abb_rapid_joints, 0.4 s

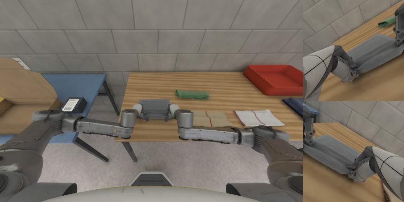R joints 34 48 -74 125 -1 -74 93, 535 -119 33, 14 14 -98, 99 1 15, 4, tips 16 36 135, 26 54 136, 7 58 135, -11 51 131. L joints 47 44 -87 122 0 -77 105, 538 65 31, 14 -14 -98, -99 2 -15, 4, tips 16 -34 134, 25 -54 136, 9 -55 136, -11 -52 132. Torso joints 748. Base. Head 0 49. Camera 133 0 644, 66 0 -75, 0 -100 0
T_ROB_R: MoveAbsJ [34.0,47.9,-73.7,125.0,-1.4,-73.8,92.7], vmax, fine, tool0;
T_ROB_R: g_MoveTo 4.0;
T_ROB_R: Set_thumb [16.0,35.7,135.1];
T_ROB_R: Set_index [26.4,53.6,135.6];
T_ROB_R: Set_middle [7.0,58.2,135.3];
T_ROB_R: Set_ring [-11.5,51.4,130.6];
T_ROB_L: MoveAbsJ [46.9,43.5,-87.1,122.3,0.2,-77.1,104.6], vmax, fine, tool0;
T_ROB_L: g_MoveTo 4.3;
T_ROB_L: Set_thumb [15.8,-33.8,134.5];
T_ROB_L: Set_index [25.4,-53.7,135.6];
T_ROB_L: Set_middle [9.3,-54.9,136.1];
T_ROB_L: Set_ring [-11.0,-52.0,131.6];
Set_torso [748.2];
Set_base [0.0,0.0,0.0];
Set_head [0.1,48.6];

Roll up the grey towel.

T_ROB_R: MoveAbsJ [41.2,50.0,-71.1,126.5,21.3,-75.3,88.1], vmax, fine, tool0;
T_ROB_R: g_MoveTo 0.0;
T_ROB_R: Set_thumb [21.0,76.7,117.0];
T_ROB_R: Set_index [19.3,33.3,126.1];
T_ROB_R: Set_middle [6.0,46.1,130.3];
T_ROB_R: Set_ring [-11.3,48.8,129.3];
T_ROB_L: MoveAbsJ [53.3,45.5,-83.9,123.8,21.9,-74.8,99.3], vmax, fine, tool0;
T_ROB_L: g_MoveTo 0.0;
T_ROB_L: Set_thumb [20.8,-72.0,117.3];
T_ROB_L: Set_index [19.2,-32.5,124.8];
T_ROB_L: Set_middle [5.5,-41.7,129.2];
T_ROB_L: Set_ring [-10.7,-46.9,129.2];
